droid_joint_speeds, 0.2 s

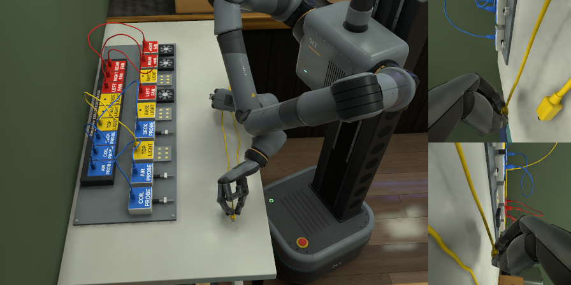R joints 119 29 -124 114 -89 105 -70, 367 -190 45, -30 -74 -60, 86 -48 18, 3, tips 16 37 124, 25 60 127, 6 53 124, -13 41 59. L joints 118 48 -126 121 -141 81 -100, 544 204 45, 35 71 -61, -93 31 -18, 4, tips 16 -35 123, 25 -58 125, 6 -52 123, -13 -40 59. Torso joints 561. Base. Camera 897 770 1040, -31 -60 -74, -89 46 0

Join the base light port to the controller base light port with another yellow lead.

[0.02, 0.02, 0.01, 0.01, 0.01, 0.01, -0.03, 1.00, 0.000, 0.000, 0.000, 0.000, 0.000, 0.000, 0.000, -0.010, -0.007, 0.000, 0.000, 0.000, 0.03, 0.03, 0.00, 0.02, 0.01, -0.01, -0.02, 1.00, 0.001, 0.012, 0.007, 0.005, -0.007, 0.003, 0.000, -0.007, 0.005, 0.000, -0.006, 0.004, 0.000, 0.000, 0.000, 0.00]
